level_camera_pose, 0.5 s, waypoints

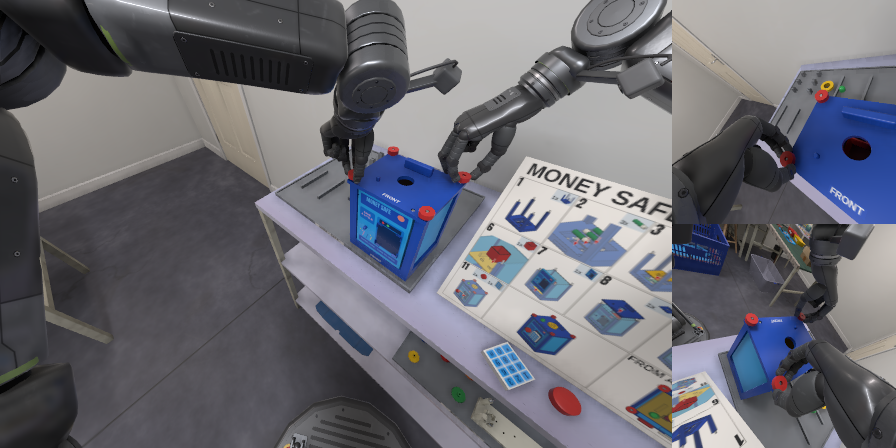R 229 247 351, 3 100 -1, -99 3 13, 17, tips 14 31 124, 23 63 124, 6 63 124, -9 40 64, -21 39 57. L 27 250 370, 1 100 -1, 21 -2 -98, 15, tips 16 -32 124, 23 -63 125, 6 -62 125, -10 -40 63, -21 -39 57. Base. Head 12 38. Camera 470, -2 73 68, 100 3 0
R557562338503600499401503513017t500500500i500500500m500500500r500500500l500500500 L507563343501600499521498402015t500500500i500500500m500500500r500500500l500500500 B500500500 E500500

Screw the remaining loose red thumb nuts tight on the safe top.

R557561338501600499464502593000t506534484i498485494m500486494r499500495l500500496 L507562343501600499425500434000t501484494i499507498m500509497r500500495l500500497
